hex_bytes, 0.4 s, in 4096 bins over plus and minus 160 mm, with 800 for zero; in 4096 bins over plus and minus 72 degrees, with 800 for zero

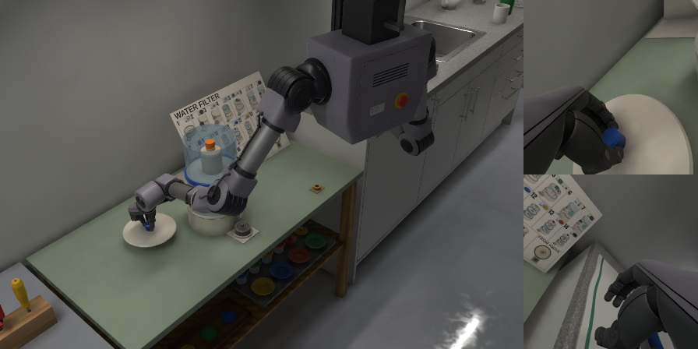R 316 929 1901, 11 95 30, -59 -18 79, 38, tips 15 20 124, 23 73 125, 5 73 125, -11 40 66, -27 38 59. L -424 1186 1417, 0 100 0, 56 0 -83, 22, tips 14 -29 124, 22 -65 125, 5 -65 125, -12 -43 56, -28 -40 51. Base. Camera 1245, -2 57 82, 100 3 0

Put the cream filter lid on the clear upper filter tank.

8008008008008008009B8800800800800800800800800800800800800800800800800800800800800800EDE80080080080080080080080080080080080080080080072D7CB803
